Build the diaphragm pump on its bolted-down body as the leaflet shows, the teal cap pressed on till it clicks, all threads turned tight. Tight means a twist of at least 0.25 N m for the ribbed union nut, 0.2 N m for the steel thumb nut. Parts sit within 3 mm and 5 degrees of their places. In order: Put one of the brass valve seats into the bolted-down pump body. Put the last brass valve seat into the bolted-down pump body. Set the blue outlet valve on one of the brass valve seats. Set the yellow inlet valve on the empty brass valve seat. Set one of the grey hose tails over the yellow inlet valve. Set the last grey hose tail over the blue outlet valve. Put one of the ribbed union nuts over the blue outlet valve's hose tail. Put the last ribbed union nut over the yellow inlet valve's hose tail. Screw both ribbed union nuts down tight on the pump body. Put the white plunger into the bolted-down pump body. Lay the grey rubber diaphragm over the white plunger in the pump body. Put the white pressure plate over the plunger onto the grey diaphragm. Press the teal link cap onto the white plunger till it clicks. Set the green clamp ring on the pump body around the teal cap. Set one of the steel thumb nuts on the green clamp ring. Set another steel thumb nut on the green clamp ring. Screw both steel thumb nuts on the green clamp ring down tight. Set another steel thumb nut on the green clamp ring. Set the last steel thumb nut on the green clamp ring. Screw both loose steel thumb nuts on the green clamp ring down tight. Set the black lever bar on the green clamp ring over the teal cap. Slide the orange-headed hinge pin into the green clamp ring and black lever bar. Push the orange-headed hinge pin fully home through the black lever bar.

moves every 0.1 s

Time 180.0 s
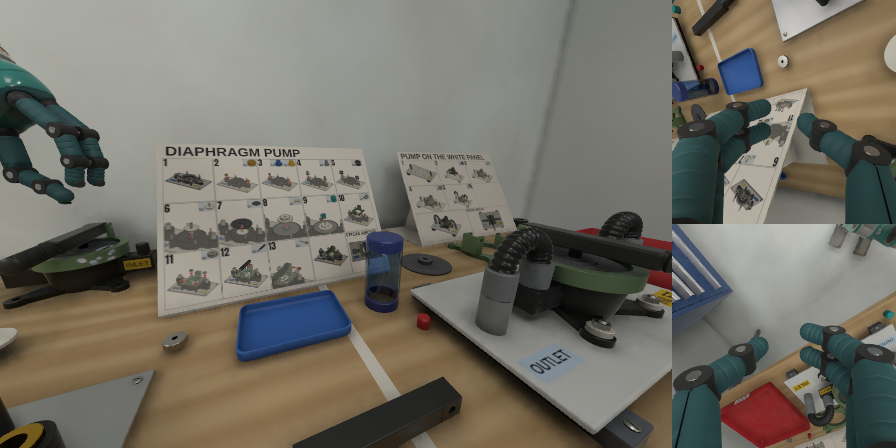C515 R622476239500600500402500517027t500477646i512522647m488522647e611430168 L414505319554584495416554490022t500520645i512481647m488481646e360465252 E530515

L475510520479453484500e498487482
L477509525478455483500e500480492
L477512528478456482500e502479500
L479512527481463483500e504482507
L483510524484471486500e505484511
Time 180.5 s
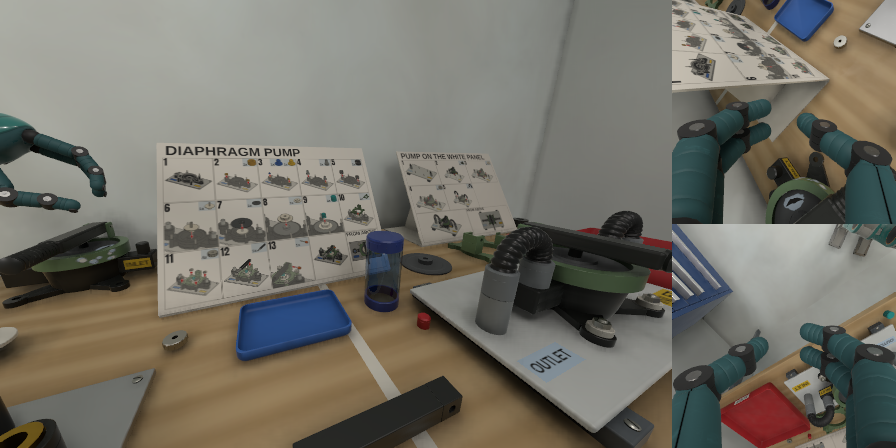C515 R622476240500600499402500517027t500477646i512522647m488522647e612430168 L401510333574565519476552418022t500520645i512481647m488481646e360456249 E530515

L487507519488479489500e504488512
L491505513492485492500
L495503507496492496500
hold
hold
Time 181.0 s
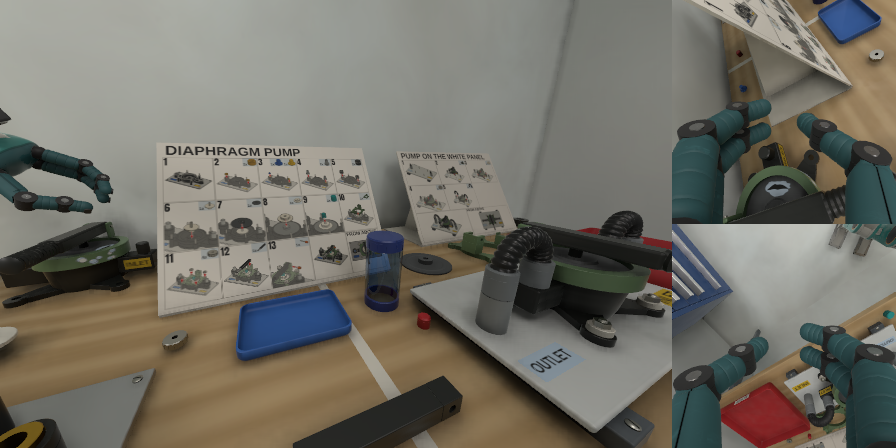C515 R622476240500600499402500517027t500477646i512522647m488522647e611430168 L397512339576558529503541409022t500520645i512481647m488481646e361453253 E530515

hold
hold
hold
L505502513499499500500t500498500i500502500m500501500
L510505527499498500500t500495499i500504499m500503500
L513507535499497500500t500499500i500501500m500501500
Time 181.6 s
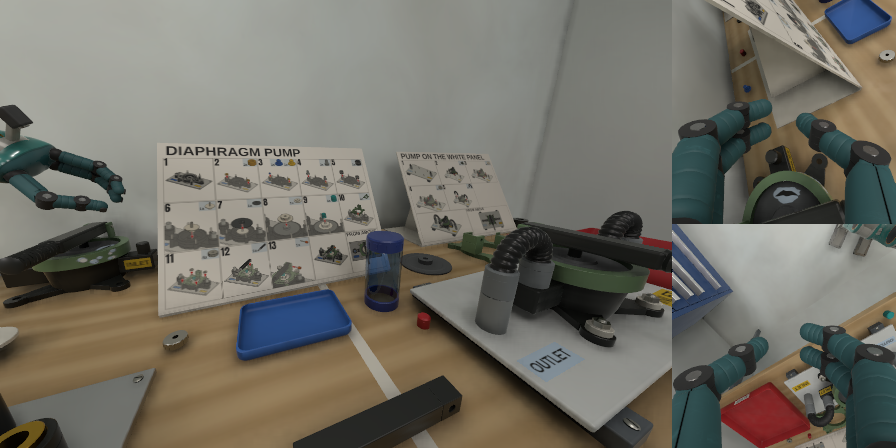C515 R622476239500600499402500517027t500477646i512522647m488522647e611430168 L399513345576559529504541409020t500519645i512482647m488482646e363452259 E530515

L513508537499496500500t500496499i500504499m500504499
L514509537499496500500t500501500i500500501m500500501
L515510536500496500500
L518514533500497500500m500499501
L522519529i500499500
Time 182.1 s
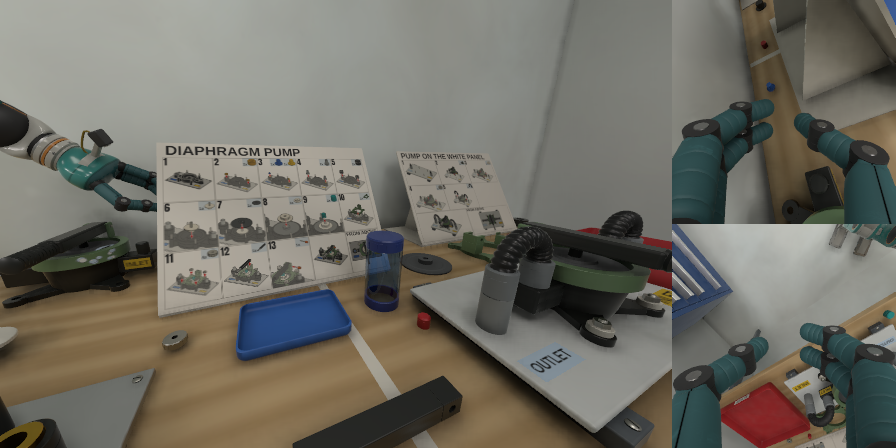C515 R622476239500600499402500517027t500477646i512522647m488522647e611430168 L407518365574559533510539409018t500518645i512483647m488483647e372451280 E530515

L524522524500499500500e519505530
L526524520
L526526516
L527525516500499500500
L526525515
